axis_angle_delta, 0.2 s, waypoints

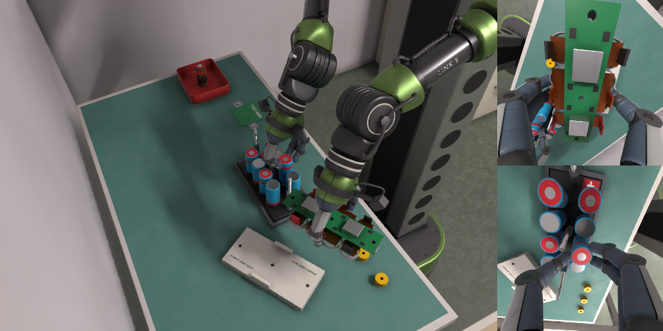R 322 52 808, -2 -1 -100, -97 -26 2, 24, tips 0 -20 144, 12 21 146, -12 21 146. L 343 269 860, 0 0 -100, 89 46 0, 74, tips 0 45 145, 12 -46 147, -12 -46 147. Base. Camera 635 618 1557, -24 -60 -76, -90 43 -6

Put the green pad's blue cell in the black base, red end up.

right position: 0.0 0.0 -0.6; gripper: 0.9; thumb: 0.0 1.0 -0.3; index: 0.0 -0.9 -0.3; middle: 0.0 -0.8 -0.3
left position: 0.0 0.0 0.1; gripper: 5.9; thumb: 0.0 -1.8 -0.2; index: 0.0 1.5 -0.1; middle: 0.0 1.5 -0.1
base: 0.0 0.0 0.0
